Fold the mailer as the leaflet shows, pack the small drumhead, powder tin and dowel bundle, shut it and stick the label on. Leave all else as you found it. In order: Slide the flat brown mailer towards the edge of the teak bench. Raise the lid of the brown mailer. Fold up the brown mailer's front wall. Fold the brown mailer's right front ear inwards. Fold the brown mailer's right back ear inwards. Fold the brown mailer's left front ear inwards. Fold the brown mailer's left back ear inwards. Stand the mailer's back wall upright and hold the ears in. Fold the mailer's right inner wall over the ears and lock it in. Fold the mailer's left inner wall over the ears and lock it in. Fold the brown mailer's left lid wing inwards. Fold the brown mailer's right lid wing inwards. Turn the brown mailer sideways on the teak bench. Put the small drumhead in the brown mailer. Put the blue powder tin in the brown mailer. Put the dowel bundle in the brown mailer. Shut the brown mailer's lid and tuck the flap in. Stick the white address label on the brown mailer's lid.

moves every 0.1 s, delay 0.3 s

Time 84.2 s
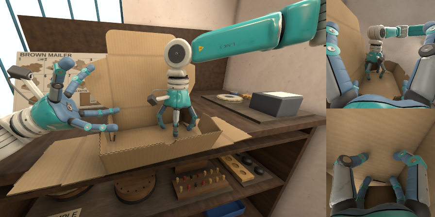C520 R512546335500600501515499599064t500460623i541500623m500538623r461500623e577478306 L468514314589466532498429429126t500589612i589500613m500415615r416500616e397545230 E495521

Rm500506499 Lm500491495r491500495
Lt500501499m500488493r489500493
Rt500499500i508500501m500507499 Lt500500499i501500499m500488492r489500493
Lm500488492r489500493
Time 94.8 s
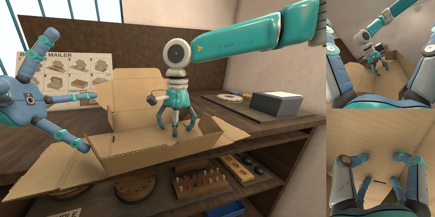C520 R512546334500600500515500599065t500461622i539500623m500540623r460500623e576478306 L466509303596484523518472406126t500600604i598500607m500399603r398500603e389540229 E495521

L527505494
Rt500500501m500500501 L520505492
L510503496
Rr505500502 L497499503
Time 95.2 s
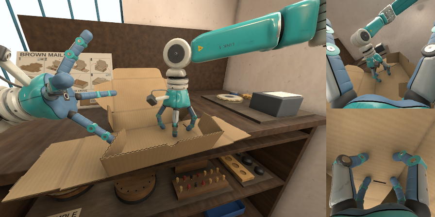C520 R512546334500600500515500599066t500460622i539500623m500540623r460500623e576478306 L478510305596485523518472406126t500600604i598500607m500399603r398500603e394542233 E495521

L485496509
L477494509
Ri505500502 L474493506
L474493502e486492494
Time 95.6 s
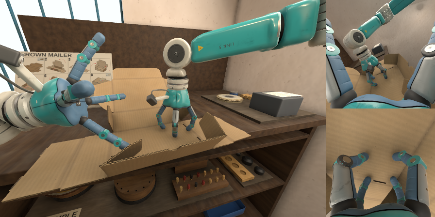C520 R512546334500600500515500599066t500460623i539500623m500540623r460500623e576478306 L480510304596485523518472406126t500600604i598500607m500399603r399500604e394542233 E495521

L475491497
L480486495
L487480495
Rm500500499 L492477500498501499500
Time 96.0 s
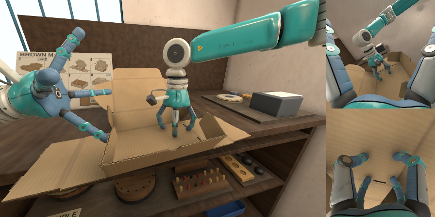C520 R512546334500600500515500599066t500460623i539500623m500540624r460500623e576478306 L469508305596485523518472406126t500600604i598500607m500399603r399500604e388539230 E495521

L495478507495502497500
Rr504500501 L497485518490503494500
Rr504500500 L497496529484505491500
Ri505500501 L497504536480507489500
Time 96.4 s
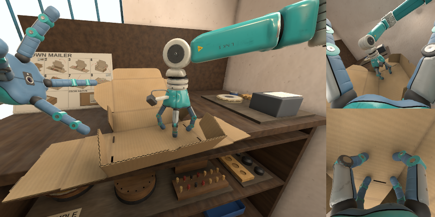C520 R512546334500600500515500599066t500460623i539500623m500540624r460500623e576478306 L464500303596484523517471406126t500600604i598500607m500399603r399500604e385536231 E495521

L496506539479507488500
L496506539478507488500
L496506539478507488500
L497505530483505491500
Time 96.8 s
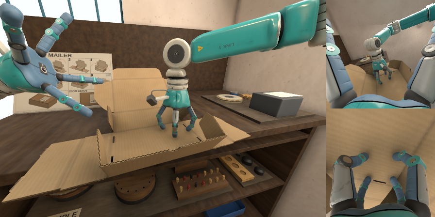C520 R512546334500600500515500599066t500460623i540500623m500540623r460500623e576478306 L462497315595476519504447415126t500600604i598500607m500399603r399500604e390535243 E495521

L499503515492502495500
hold
hold
Ri506500502
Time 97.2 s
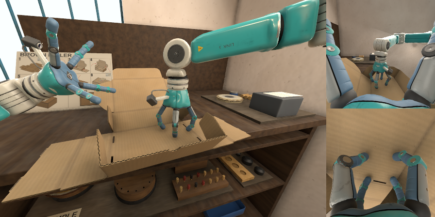C520 R512546334500600500515500599066t500460623i540500623m500540623r460500623e576478306 L461499328592466519488428432126t500600604i598500607m500399603r399500604e394534250 E495521

L502501496501499501500
Rr504500501 L506502485502497501500
L509504476503495501500
L509504473503495501500
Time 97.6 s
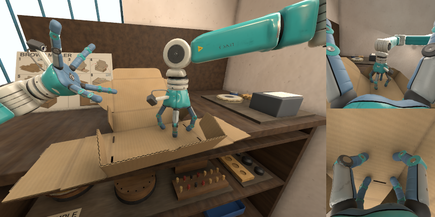C520 R512546334500600500515500599066t500460623i540500623m500540623r460500623e576478306 L461499329592465519487427433126t500600604i598500607m500399603r399500604e395534250 E495521

Rt500499500 L509504474503495501500
L510504474503495500500
L510505474503495500500e498508473
L510505474503496501500e497507474
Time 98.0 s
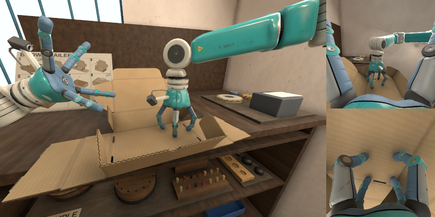C520 R512546334500600500515500599066t500460623i540500623m500540623r460500623e576478306 L465501317591466525494431428126t500600604i598500607m500399603r399500604e393540238 E495521

L509505475504496501500e500507475
L509506476506496502500e504508475
L507509481511497503500e508508480
Rr504500502 L505512488517498506500e512508489
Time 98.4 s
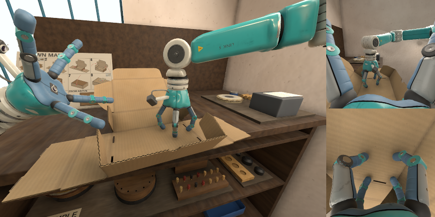C520 R512546334500600500515500599066t500460623i540500623m500540623r460500623e576478306 L469503305589466529500434425126t500600604i598500607m500399603r399500604e393543227 E495521

L501512501517500506500e511506501
L495508515511500504500e507502513
L492503523503500501500e502498518
Rt500501500 L493499523497500499500
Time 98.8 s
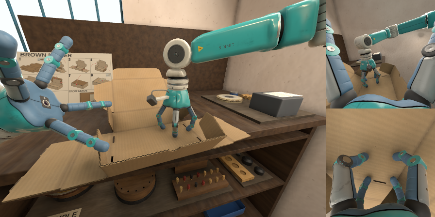C520 R512546334500600500515500599066t500460623i540500623m500540623r461500623e576478306 L471508299591467525506452413126t500600604i598500607m500399603r399500604e397546222 E495521

L495495518492500498500r498500498
Rr503500501 L497492510489500496500r498500498
L499492503490500496500r499500499
hold
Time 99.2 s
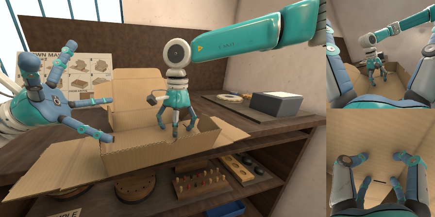C520 R512546334500600500515500599066t500460623i540500623m500540623r461500623e576478306 L468508308591467525506450413126t500600604i598500607m500399603r399500604e397545228 E495521

L500499502498500500500
hold
hold
L494498515496503499500
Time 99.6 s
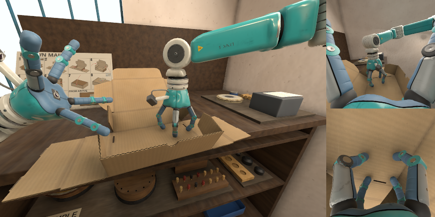C520 R512546334500600500515500599066t500461623i540500623m500540623r461500623e576478306 L468506308590466528504443418126t500600604i598500607m500399603r398500603e396544228 E495521

L489496528493506498500
Rr502500501 L487495534491507498500
L488495533490507498500
L488497533490507497500
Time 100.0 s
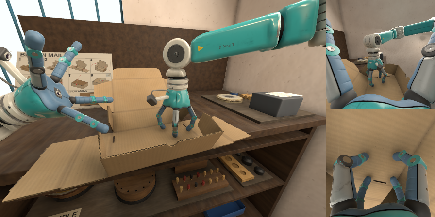C520 R512546334500600500515500599066t500461623i540500623m500540623r461500623e576478306 L466505312590466527501439420126t500600604i598500607m500399603r398500603e395543231 E495521

L488501533488506497500
L491511529484504497500
L494519522482502497500
Rt500499500 L500518506485501497500
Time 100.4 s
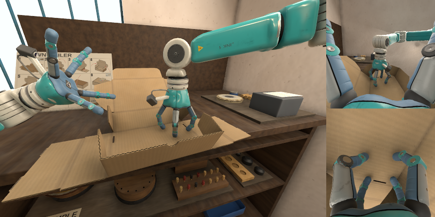C520 R512546334500600500515500599065t500461623i540500623m500540623r460500623e576478306 L460504327591466522489427432126t500600604i598500607m500399603r398500603e395537247 E495521

L505511490492500499500
Rr502500501 L507505481498499500500
L507500480501498500500
L509501479501497500500
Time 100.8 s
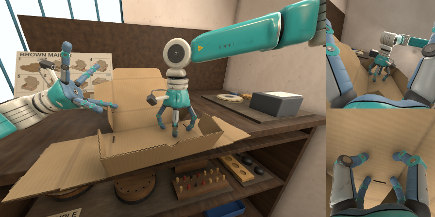C520 R512546334500600500515500599066t500460623i540500623m500540623r460500623e576478306 L460510330590467527485416448126t500600604i598500607m500399603r398500603e395537246 E495521

L510502479500495500500
Rt500501500 L510505480500494501500m500495495
L509507481502494501500m500494494
L507509485505496501500m500493492
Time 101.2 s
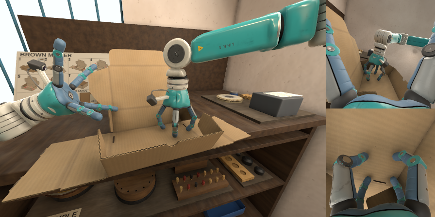C520 R512546334500600500515500599066t500460623i540500623m500540623r460500623e576478306 L464510321589467531488417445126t500600604i598500607m500403608r398500603e394540237 E495521

L505511489508498502500m500492491
L504512490508500503500m500491490
L503512491507500502500
Ri506500501m500504501r501500501 L502510495503500501500m500490488
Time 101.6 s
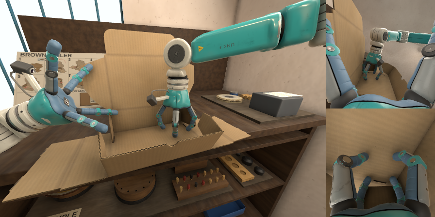C520 R512546334500600501515499599064t500460623i540500623m500538623r461500623e577478306 L466511315588466534493421438126t500600604i598500607m500403608r398500603e395543231 E495521

Lm500489487
Rm500505500 Lm500489487
L500508501m500489486
Rr500500501 Lr497500497
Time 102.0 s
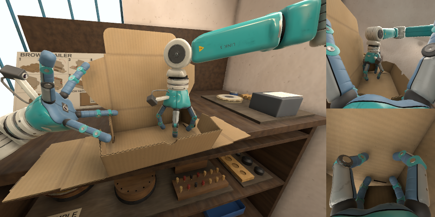C520 R512546334500600502515498599064t500460623i540500623m500538624r461500623e577478306 L467513311589465530496429429126t500600604i598500607m500402607r401500605e398545229 E495521

Rm500505500 Lm500488485r497500496
Ri505500501 Lm500488484
Lm500488484r497500496
Rm500505499 Lm500488483
Rm500505499 Lt500497502i496500503m500491489
Rt500500501m500506499r499500501 L500511502496500502500t500495504m500503501r505500504
Ri505500500 L501514502497499505500t500495503i497500502m500504502r505500504
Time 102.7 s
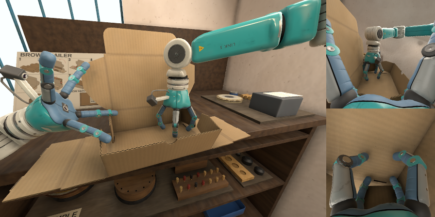C520 R512546334500600502515498599065t500460623i540500623m500538624r461500623e577478306 L468513311589465529496430429126t500600604i598500607m500402606r400500605e398545229 E495521

Rm500507499 L501512502t500499501i496500503m500494494r496500496e492496497
Rm500507499 Lt500491507i482500511m500503502r504500503e495498497
Lt500479512i463500516m500520511r521500512
Rm500507500 L500508500t500469514i449500514m500538514r538500517
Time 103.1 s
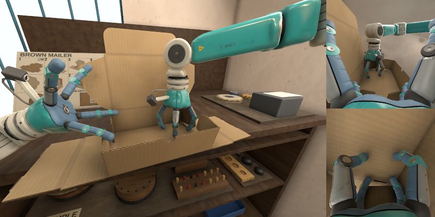C520 R512546334500600501515499599064t500461623i541500623m500538623r461500623e577478306 L468515312590469530500430428126t500595607i593500610m500411615r409500613e396544229 E495521

Ri503500501m500507500 Lt500505497i514500492m500489491r494500494
Rr498500501 Lt500518489i533500484m500471480r477500484
Li535500484m500461474
Rm500502500 Lm500464471r485500488
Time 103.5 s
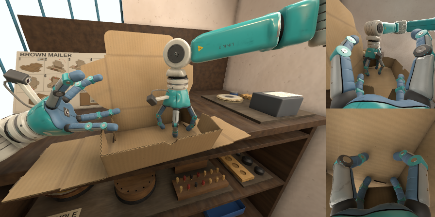C520 R512546334500600500515500599068t500460623i541500623m500542623r461500623e576478306 L468517311590470531500429430122t500572621i555500626m500436627r434500627e396544228 E495521

Ri502500501m500501500 Lm500465469r489500489
Rt500499500m500499500 Lm500468468r490500489
Lm500471467r490500488
Ri501500501m500497500 Lm500474469r491500487
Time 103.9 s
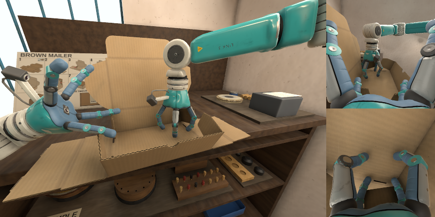C520 R512546334500600500515500599070t500461623i541500623m500544623r461500623e576479306 L469514311590468529498430429126t500593608i593500610m500416618r412500616e396544229 E495521

Rm500496501r498500502 Lm500476472r490500486
Lm500479474r488500483
Ri501500502r497500502 Lm500485479r487500480
Ri500500502m500499500 Lm500488482r488500481
